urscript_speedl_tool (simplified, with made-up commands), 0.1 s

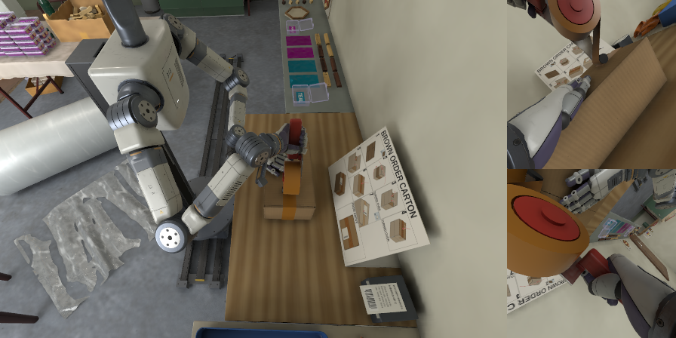R 155 580 489, 99 11 8, -13 54 83, 0, tips 44 72 94, 19 31 79, 6 29 77, -8 25 75, -18 28 79. L 45 861 564, 38 90 -20, -80 43 42, 29, tips 53 -105 74, 27 -144 97, 5 -154 102, -17 -145 97, -40 -123 85. Base. Camera 1719, -4 82 56, 100 5 0

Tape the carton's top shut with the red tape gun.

right: speedl(in_tool([0.000, 0.000, 0.000, 0.00, 0.00, 0.00]), a=5)
right: rq_move(255)
right: set_thumb([0.000, 0.000, 0.000])
right: set_index([0.000, 0.000, 0.000])
right: set_middle([0.000, 0.000, 0.000])
right: set_ring([0.000, 0.000, 0.000])
right: set_little([0.000, 0.000, 0.000])
left: speedl(in_tool([0.002, -0.011, -0.025, 0.00, 0.00, 0.00]), a=5)
left: rq_move(218)
left: set_thumb([0.000, 0.000, 0.000])
left: set_index([0.000, 0.000, 0.000])
left: set_middle([0.000, 0.000, 0.000])
left: set_ring([0.000, 0.000, 0.000])
left: set_little([0.000, 0.000, 0.000])
set_base([0.000, 0.000, 0.00])
